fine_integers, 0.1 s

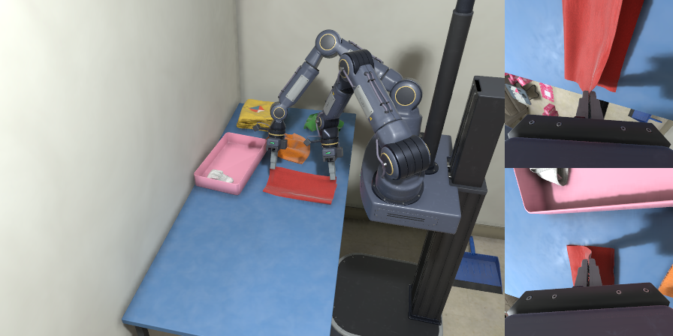R 526 -72 74, 1 36 -93, -3 -93 -36, 2. L 284 -62 71, -21 37 -91, -3 -93 -37, 2. Base. Camera 178 1335 1159, 24 -76 -60, -96 -27 -3
52560,-7225,7367,-27715,463,-101,156,28371,-6196,7067,-27437,-91,2949,158,0,0,0

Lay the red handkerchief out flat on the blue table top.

52421,-8647,5876,-27223,575,-70,0,28335,-7505,5579,-27039,-38,2850,0,-1,-21,1
